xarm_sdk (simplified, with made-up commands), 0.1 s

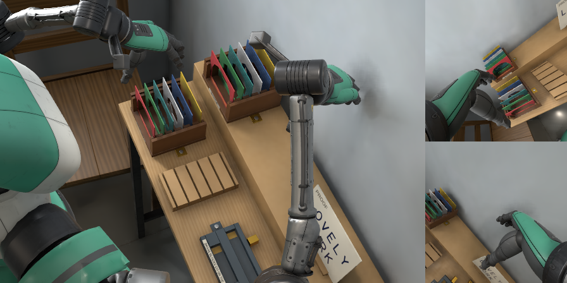R 552 -215 357, 0 0 -100, 100 0 0, 96, tips 15 -12 123, 21 106 124, 4 106 125, -13 107 122, -28 104 102. L 443 107 225, 0 -1 -100, -95 31 -1, 96, tips 15 12 123, 21 -106 124, 4 -106 125, -13 -107 121, -28 -104 102. Camera -35 -508 1254, 38 34 -86, 74 -66 7
right.set_servo_cartesian([551.7, -214.8, 356.8, -179.9, 0.0, 90.0])
right.set_gripper_position(850)
right.move_thumb(14.9, -12.0, 123.1)
right.move_index(21.1, 105.6, 124.2)
right.move_middle(3.9, 106.3, 125.3)
right.move_ring(-12.6, 106.7, 121.6)
right.move_little(-28.1, 104.3, 102.2)
left.set_servo_cartesian([442.6, 106.9, 224.7, -179.6, -0.4, -108.0])
left.set_gripper_position(850)
left.move_thumb(14.7, 12.4, 122.9)
left.move_index(21.1, -105.7, 124.1)
left.move_middle(4.3, -106.1, 124.9)
left.move_ring(-12.7, -106.7, 121.4)
left.move_little(-27.8, -104.1, 102.4)

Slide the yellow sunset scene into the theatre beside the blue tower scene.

finish()
